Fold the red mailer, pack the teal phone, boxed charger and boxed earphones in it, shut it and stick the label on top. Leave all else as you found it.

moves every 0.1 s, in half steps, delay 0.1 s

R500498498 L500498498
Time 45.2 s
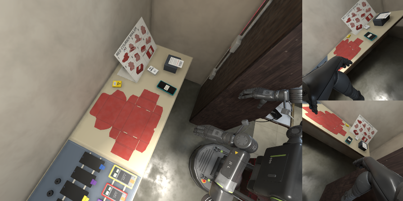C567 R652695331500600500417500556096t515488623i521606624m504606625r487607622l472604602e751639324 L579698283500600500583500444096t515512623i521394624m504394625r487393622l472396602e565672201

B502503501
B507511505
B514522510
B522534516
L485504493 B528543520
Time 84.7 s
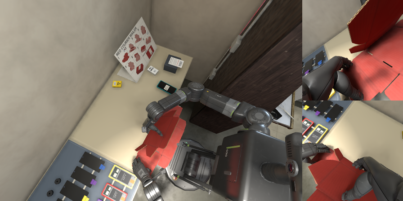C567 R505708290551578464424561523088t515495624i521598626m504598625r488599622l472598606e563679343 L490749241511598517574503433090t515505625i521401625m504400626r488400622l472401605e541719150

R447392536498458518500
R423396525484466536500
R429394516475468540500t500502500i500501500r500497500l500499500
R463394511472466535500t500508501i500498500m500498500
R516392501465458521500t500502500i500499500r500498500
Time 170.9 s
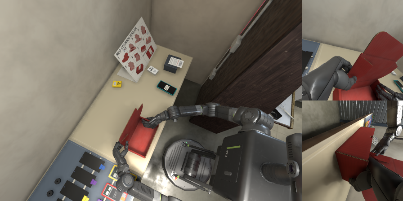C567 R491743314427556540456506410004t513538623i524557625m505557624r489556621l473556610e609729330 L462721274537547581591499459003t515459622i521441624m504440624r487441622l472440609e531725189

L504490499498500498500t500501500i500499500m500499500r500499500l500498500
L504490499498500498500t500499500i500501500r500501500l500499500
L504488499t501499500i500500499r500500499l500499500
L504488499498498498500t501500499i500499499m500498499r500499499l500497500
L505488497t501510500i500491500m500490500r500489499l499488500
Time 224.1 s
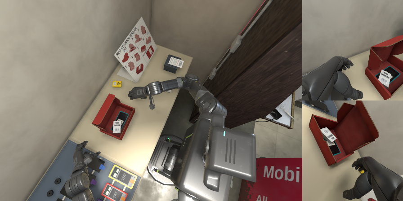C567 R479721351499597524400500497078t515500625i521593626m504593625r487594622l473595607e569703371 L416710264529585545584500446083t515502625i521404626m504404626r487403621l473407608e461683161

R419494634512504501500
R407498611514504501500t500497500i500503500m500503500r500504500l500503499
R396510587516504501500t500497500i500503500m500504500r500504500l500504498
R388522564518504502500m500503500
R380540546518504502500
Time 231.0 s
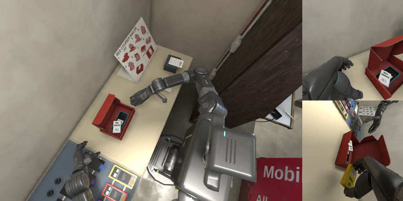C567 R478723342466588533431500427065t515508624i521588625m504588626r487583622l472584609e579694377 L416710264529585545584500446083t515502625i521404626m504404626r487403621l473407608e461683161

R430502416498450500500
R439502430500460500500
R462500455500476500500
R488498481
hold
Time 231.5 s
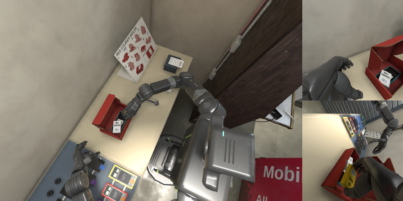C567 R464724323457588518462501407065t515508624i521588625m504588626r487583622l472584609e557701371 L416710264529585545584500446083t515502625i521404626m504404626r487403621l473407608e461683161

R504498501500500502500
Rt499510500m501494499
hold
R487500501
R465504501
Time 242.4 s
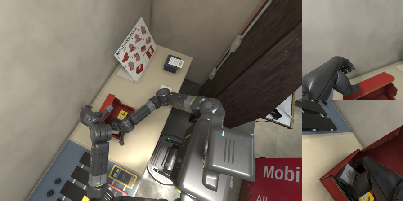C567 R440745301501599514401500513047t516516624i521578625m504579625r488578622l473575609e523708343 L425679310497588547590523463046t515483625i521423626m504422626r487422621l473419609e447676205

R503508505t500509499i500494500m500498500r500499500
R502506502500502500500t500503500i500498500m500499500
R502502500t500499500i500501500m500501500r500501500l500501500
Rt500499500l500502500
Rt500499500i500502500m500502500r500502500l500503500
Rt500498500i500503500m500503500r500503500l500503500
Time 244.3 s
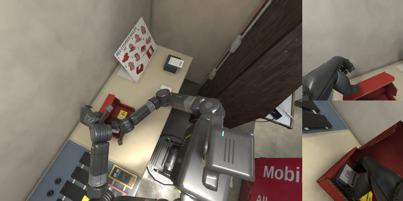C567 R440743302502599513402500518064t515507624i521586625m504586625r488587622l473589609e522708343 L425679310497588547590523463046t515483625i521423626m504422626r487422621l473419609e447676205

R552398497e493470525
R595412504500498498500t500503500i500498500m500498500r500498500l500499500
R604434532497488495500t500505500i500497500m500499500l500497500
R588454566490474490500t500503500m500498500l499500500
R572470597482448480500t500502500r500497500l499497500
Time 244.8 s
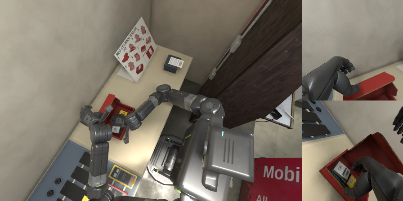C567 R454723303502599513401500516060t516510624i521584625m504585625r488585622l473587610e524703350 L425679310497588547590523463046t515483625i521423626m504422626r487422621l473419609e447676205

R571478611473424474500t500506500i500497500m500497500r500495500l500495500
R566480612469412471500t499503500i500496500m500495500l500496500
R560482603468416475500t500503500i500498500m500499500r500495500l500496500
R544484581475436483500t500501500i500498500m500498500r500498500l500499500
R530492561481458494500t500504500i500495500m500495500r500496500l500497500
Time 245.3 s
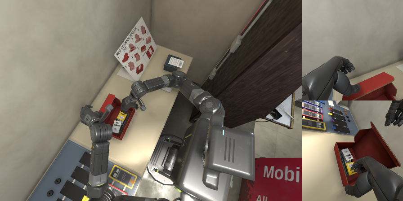C567 R471718327518598500410517459051t515514624i521580625m504581625r488580622l472582610e546695371 L426679310497588547590523463046t515483625i521423626m504422626r487422621l473419609e447676205

R513504548484480517500l500497500
R499516545482494539500t500504500i500495500m500495500r500496500l500497500
R488526549476504565500t500501500i500499500m499500500r500497500l500496500
R481534551471506582500t500505500i500497500m500499500r500495500l500494500
R477538550469508590500t500503500i500496500m500495500l500497500
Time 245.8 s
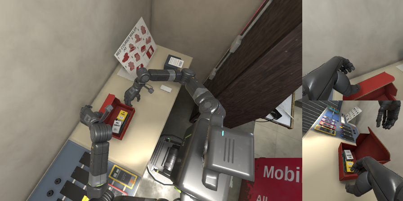C567 R471720340493598484420485442042t515519624i521575625m504576625r488574622l472577610e569699374 L425679310497588547590523463046t515483625i521423626m504422626r487422621l473419609e447676205

R474538548469508590500t500504500i500496500m500495500l500497500e579602427
R473536541473510578500t499500500i500499500m500499500e533620399
R479534534477508563500t500505499i500498499m500500499e500610394
R486522519486506538500t500501500i500499500m500498500e489566428
Rt500502500i500499500m500498500
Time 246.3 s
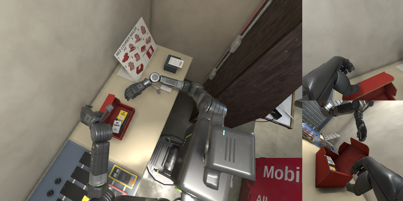C567 R464727350439572467442432455034t515523624i521571625m504572625r488571622l472573610e579719358 L426679310497588547590523463046t515483625i521423626m504422626r487422621l473419609e447676205

Rt500505499i500497500m500498500
Rt500499500i500500501
Rt500499500i500501500
Rt500497501
hold
R501498494
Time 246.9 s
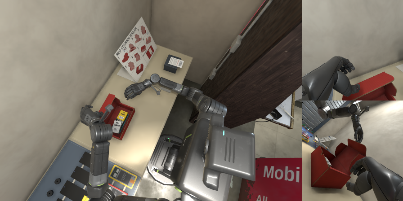C567 R463728351434567466447426458031t515524624i521570625m504570625r488571622l472573610e578722354 L426679310497588547590523463046t515483625i521423626m504422626r487422621l473419609e447676206

hold
hold
hold
R494508480 L510514512501500506500
R487520465500498502500 L517530526504500511500
R484530460 L521546535506500511500
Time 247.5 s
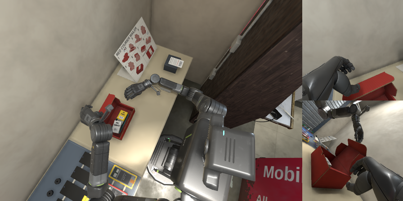C567 R462729349434567466447426458031t515524625i521570625m504570625r488571622l472573610e577723353 L426681312495588547589525463046t515483625i521423626m504422626r487422621l473419609e448678207

R488530469 L519550528503500505500
R492528480 L518552514495500485500
R498524489 L516550501487500467500t500501500
R500520498 L518552492488500469500e503506505
R502514498 L523554488493500482500
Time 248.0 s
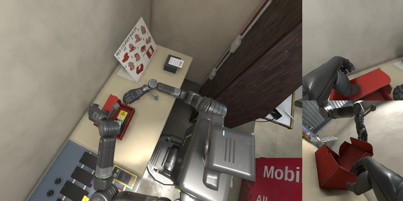C567 R460736343433566466448426458031t515524625i521570625m504570625r488571622l472573610e575726349 L430692316501589546591519463046t515483625i521423626m504422626r487422621l473419609e450682211

R500510498i500498500 L530556486493500484500
Ri500496500 L534552485492500482500t499501500
R498506498i500494500 L541548482496500497500
Ri500493500 L545544479508500520500
Ri500492500 L550544476515500536500
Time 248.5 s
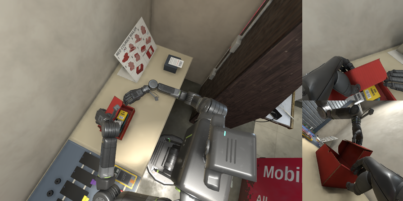C567 R460737344433565465449425458034t515523625i521574626m504570625r488571622l472573610e575726348 L438704313513591540592504462047t516484625i521423626m504422626r487421621l473419609e451687209

Ri500491499 L550546476518500541500
Ri500491499 L545552479518500543500e529558459
Ri500490498 L539556482517500544500m499501500
Ri500490498 L532556484518500543500t498499500
Ri500489498 L525550487515502536500r500501500
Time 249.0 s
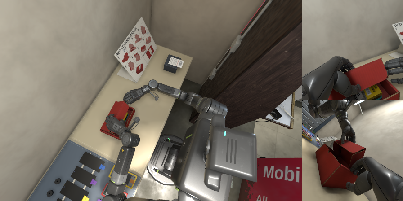C567 R460737344433565465449425458033t515523625i521573626m504570625r488571622l472573610e575726348 L449716309482583553584541465049t516486625i521423626m504422626r487421621l473419609e459703198

Ri500489498 L517542489512500529500t497498499
L512534492510500522500t497497499m500501499
Ri500488498 L507530495504500509500r500502500
Ri500488497 L505526495498500498500t497495500
Ri500487497 L501516496497500493500t499497500i500501500r500501500l500501500
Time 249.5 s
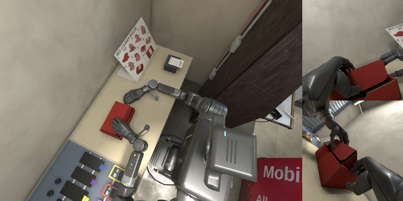C567 R460737344433565465449425458033t515523625i521572626m504570625r488571622l472573610e575726348 L453724307468574559575558469050t515487624i521423626m504422625r487421621l473419609e465711195

Lt501493499i500504499l500506500
R500510498503500496500 Lt503491499
Ri500487497 Li500503499l500505500
L494502501i500502500m500503500l500499500
L496500499t501494500m500502500l500499500
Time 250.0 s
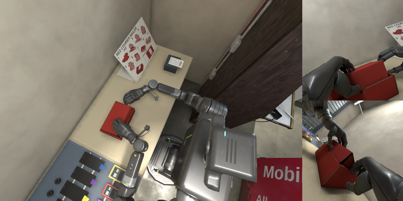C567 R460737344433565466449425458032t515523625i521572626m504570625r488571622l472573610e575726348 L454726307470576558577556468047t515485624i521426625m504421625r488420621l473424609e465711194

Ri500486497 L506500493493496496500t500498500i500500501m500501500r500501500e494494511
L517500487483492492500t499501500i500499500m500499500r500499500e492494521
R500510498 L522514484478490489500t499503500i500498500m500499500r500499500l500499500e497500524
Ri499485497 L522532484479490492500m500499500r500499500e508510522
L515540489485492495500t500502500l500499500e512512513
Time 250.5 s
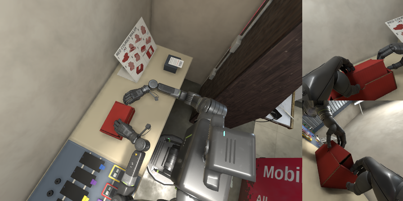C567 R460737344433565466449425458032t515523625i522571626m504570625r488571622l472573610e575727348 L456727304471581550580550466048t515485624i521425625m504419625r488419621l473423609e464710197

Ri499485496 L508538493e511512504
L503528496
Ri500485496 L500520498m500502499
L500508500
Ri500485496
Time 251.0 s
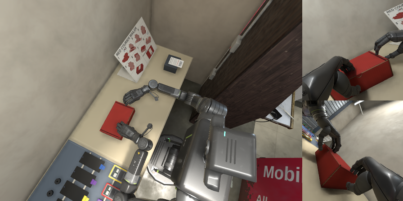C567 R460736343433565466449425458032t515523625i521571625m504570625r488571622l472573610e575726348 L458735303471585544582546466051t515487624i521424625m504418625r488418621l473422609e467713198

hold
hold
R500506500 L492480498491506494500t500499500i500498500m500499501r500504500l499498500
R500502500i500484496 L484458497482512490500t500493500i500501500m500500501
R500494502502498498500 L475442493476518487500t501487499i499505499m500502500
R501484504 L474444488472522486500t501485498i499507499m500504499l500499500
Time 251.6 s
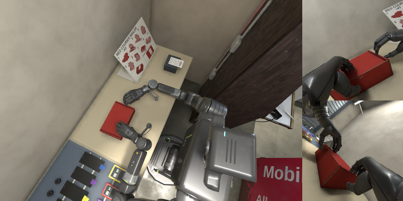C567 R460736343433566466448425458031t515523625i521569625m504570625r488571622l472573610e575726348 L457731302476589539582540459047t515484624i521424625m504419625r488421621l472420609e462707198

R504466509500498498500 L464448478468530485500t500493499i500502500m500502500l500499500e447416481
R507452514i500493498 L455454470466540487500t499505501i500495501m500500501r500498500l500498500
R512440529i500505501 L442460457464548486500t499513502i500491501m500498501l500498500
R519442545i500512503e510470539 L435464448462556484500l500498500
R524450560i500512503 L430464442462560484500t500507500
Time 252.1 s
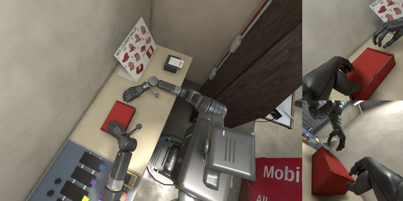C567 R461728347434566465448426457025t515523625i521557622m504570625r488571622l473573610e576723353 L449721296493598519570519431042t515480624i521424625m504421625r488420621l472418609e453691193

R527462565i500508502 L428466442464562484500
R520478543 L434472445468560487500
R508488518 L440476446470556488500
R502496500 L452480455476548489500
L463482464479540492500
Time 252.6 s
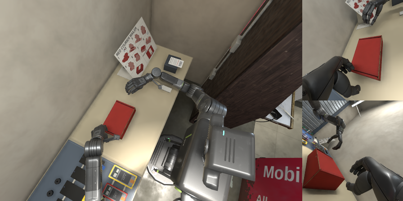C567 R465721358434566465448426457031t515524625i521569625m504570625r488571622l472573610e578718359 L431714281507599488527486405051t515487624i521420625m504420625r488420621l472417609e448672188

L480490479489524496500
L494494491
hold
L503498496500500500500
hold
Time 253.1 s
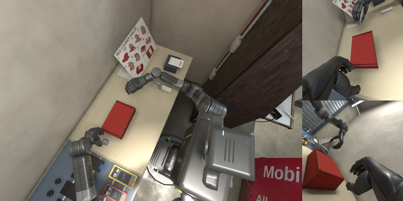C567 R465721358434566465448426457031t515524625i521569625m504570625r488571622l472573610e578718359 L427712277508598480512479403052t515487624i521420625m504420625r488420621l472417609e447671190

hold
hold
hold
R502498500 L500500498
hold
hold
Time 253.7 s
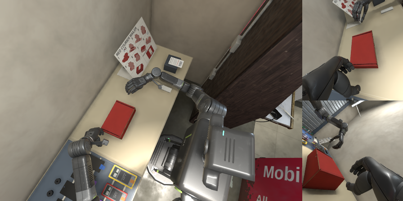C567 R465721358434566465448426457031t515524625i521569625m504570625r488571622l472573610e578718359 L427712277508598480513479403052t515487624i521420625m504420625r488420621l472417609e447671190

R500498498
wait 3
R503494505502502500500
R505490515502504502500
R508484530503506505500e500502498
R511480543503510507500e499504494
R517474557503512507500e500506492
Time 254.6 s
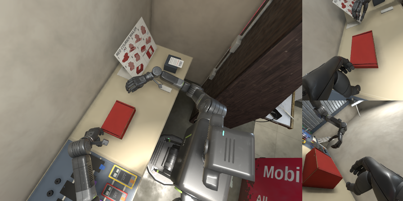C567 R466719362432565468448425458031t515524625i521570625m504570625r488571622l472573610e578719358 L427713277508598480512479403052t515487624i521420625m504420625r488420621l472417609e447671190

R524470570502516509500e500506492
R534468583504518509500e500508490
R542468591504522511500e502510490
R555468599504524511500e502510488
R568470606504526511500e504510489
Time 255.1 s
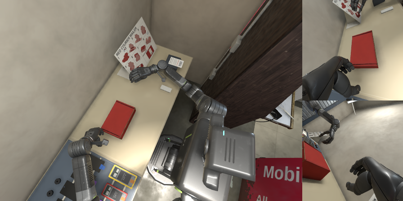C567 R472713380424561479449423463031t515524625i521570625m504570625r488571622l472573610e578720356 L427713277508598480513479403052t515487624i521420625m504420625r488420621l472417609e447671190

R580472607502528511500e505510487
R594482608500530510500e505512485
R607488604500532510500e506514481
R620496599500534510500e506514481
R629504588498534510500e508514479
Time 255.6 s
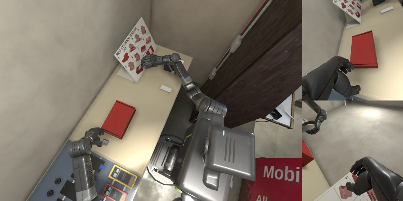C567 R492707406416554498448418474031t515524625i521570625m504570625r488571622l472573610e579723353 L427712277508598480513479403052t515487624i521420625m504420625r488420621l472417609e447671190

R639514580494534507500e508514479
R643522567492532507500e510514480
R646528555492532507500e508514479
R643534540492532509500e509514477
R639538527492530509500e509512477
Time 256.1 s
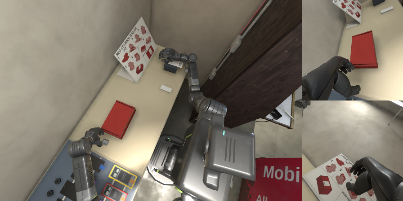C567 R528712427415548521450414494031t515524625i521570625m504570625r488571622l472573610e582727347 L427713277508598480513479403052t515487624i521420625m504420625r488420621l472417609e447671190

R632544515491528506500e509512477
R622542505491526506500e508510481
R611542497491522506500e508510481
R600540490493520505500e508508483
R584536487493518505500e507508485
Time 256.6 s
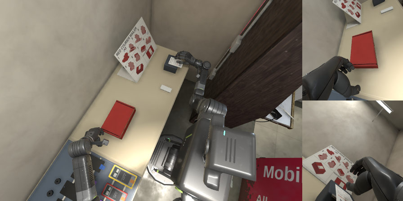C567 R558722430418544536456411511031t515524625i521570625m504570625r488571622l472573610e584729342 L427712277508598480513479403052t515487624i521420625m504420625r488420621l472417609e447671190

R568530486493516503500e505506485
R554526485495512503500e504506489
R542518486498508502500e504504493
R526512491498506502500e503502496
R513504495e500500498
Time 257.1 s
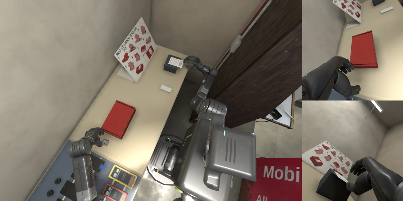C567 R572729427421544543460410519031t515524625i521570625m504570625r488571622l472573610e585731339 L427712277508598480513479403052t515487624i521420625m504420625r488420621l472417609e447671190

hold
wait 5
R498496498
hold
hold
hold
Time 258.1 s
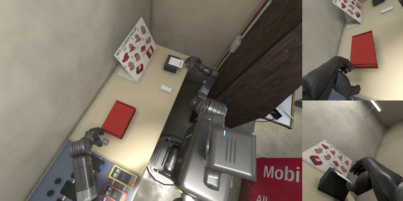C567 R573730427421544543461410520031t515524625i521570625m504570625r488571622l472573610e584731339 L427712277508598480513479403052t515487624i521420625m504420625r488420621l472417609e447671190

R484514507502500509500t500503500i500499500r500497500l500497500
R470528514505498515500t500508498i500497499m500499500r500495500l500495500
R461526518t500505500i500495500m500496501l500496500
R466510517503500505500t500504500r500494500l500495500
R477498512i500497501m500495500r500496500
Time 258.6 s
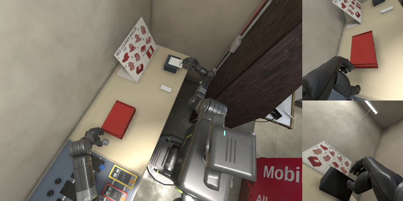C567 R567734431418537544467407517022t515529624i521565625m504567626r488565622l472568610e581729342 L427712277508598480513479403052t515487624i521420625m504420625r488420621l472417609e447671190

R487496503t500501500i500499500m500499499
Rt500506499i500496499m500497499
Rt500501500i500498500m500499500
Rt500506498i500496499m500498500
Rt500499500i500499500r500497500l500497500
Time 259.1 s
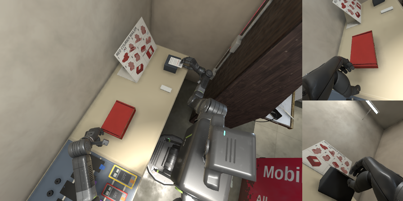C567 R566734431418537544467407517014t515533624i521562625m504563625r488563622l472565610e580729342 L427712277508598480513479403052t515487624i521420625m504420625r488420621l472417609e447671190

Rt500502501i500496500m500496500r500494500l500494500
Rm500496500l500494500
Rt500502500i500496500m500496500r500494500l500494500
Rt500505500i500495500m500495500r500494500l500494500
Rr500494500l500494500
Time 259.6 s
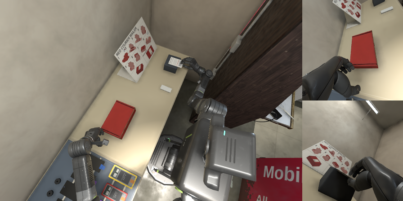C567 R566734431418537544467407517007t515536624i521557625m504559625r488555622l472558610e580729342 L427712277508598480513479403052t515487624i521420625m504420625r488420621l472417609e447671190

Rt500504500i500495500m500495500
Rt500505500i500496500m500495500
Rt500501500m500495500r500499499
Rt500507498i500497499m500500499r500498499l500498499
R498498500t501513495i499494497m500499498r500497499
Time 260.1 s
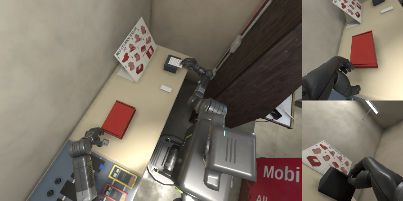C567 R566734431418537544467407517000t515538625i521553626m504553626r488551622l472552609e580729342 L427712277508598480513479403052t515487624i521420625m504420625r488420621l472417609e447671190

Rt502519492i499492496m500498498r500498499
Ri499491496m500497498r501497499
Ri499490496m500496498l500499500
Rt501516494
hold
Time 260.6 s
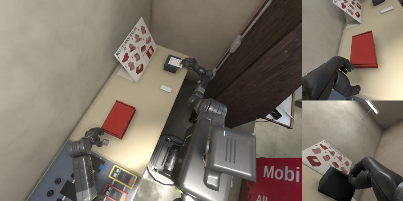C567 R566734431418537544467407517000t515541624i520552625m504553624r488551622l472550609e580729342 L427712277508598480513479403052t515487624i521420625m504420625r488420621l472417609e447671190

Rr500497498
R500494500
R498478500497500495500
R494454501494500489500
R489428502494500480500
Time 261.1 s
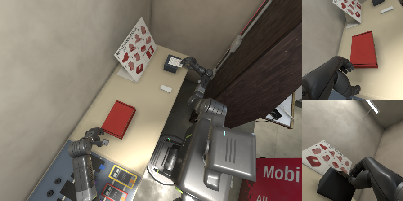C567 R566732431419539544465408518000t515542624i520552625m504553624r488551621l472550609e580730342 L427712277508598480513479403052t515487624i521420625m504420625r488420621l472417609e447671190

R485410501493500476500r500499500
R475394495490502469500
R460386487487500465500
R437406477483492466500
R419440467479482471500e505486524
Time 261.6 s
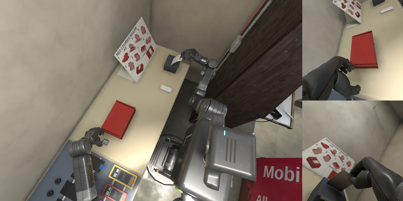C567 R558708430432563538442423526000t515542624i520552625m504553625r488549621l472550609e583728343 L427712277508598480512479403052t515487624i521420625m504420625r488420621l472417609e447671190

R392470451474472476500
R372480436474468480500
R360486426481476484500
R361488424490486490500
R359488430497496495500e440520473
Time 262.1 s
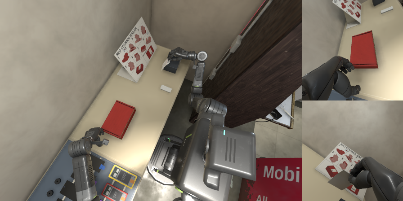C567 R532705417439578514426438526000t515542624i520552625m504554625r488549621l472550609e580727346 L427712277508598480513479403052t515487624i521420625m504420625r488420621l472417609e447671190

R358488436498500498500e430518471
R355490441500504498500e425514468
R355490443502506498500e425508468
R357490441502506498500e424506464
R360490436502506498500e428504464
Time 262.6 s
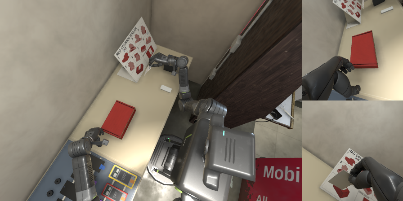C567 R498703402442580514425440527000t515542624i520552625m504554625r488549621l472550609e565731339 L427712277508598480513479403052t515487624i521420625m504420625r488420621l472417609e447671190

R371490432504508499500e455502472
R383492424504508501500e485504485
R400494414504506501500e504504489
R416500405504506503500e506508483
R430502387505506507500e515512477
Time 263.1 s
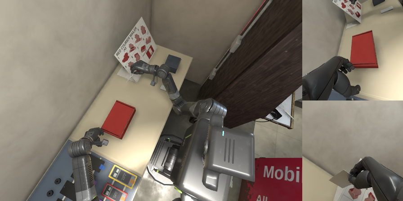C567 R469702385444580520425440530000t515542624i520552625m504554625r488549621l472550609e555732334 L427712277508598480513479403052t515487624i521420625m504420625r488420621l472417609e447671190

R443508372508508510500t501513495i500489496m501495498e527518471
R453510355511510515500e531520461
R458514348513510517500e525520448
R465516344512510519500e521520437
R471516345514510519500e516516432
